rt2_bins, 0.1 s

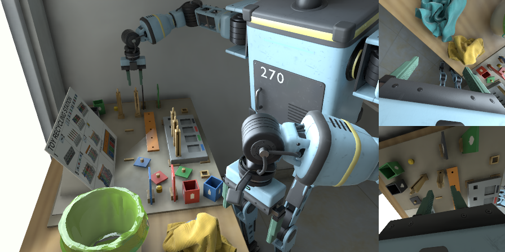R 263 -681 197, 0 1 -100, -86 51 0, 42. L 535 227 269, 0 0 -100, 0 -100 0, 110. Base. Camera 908 465 771, -55 -64 -54, -76 65 1

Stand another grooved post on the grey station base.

0 128 127 127 128 128 128 157 128 128 128 128 128 128 0 128 128 128
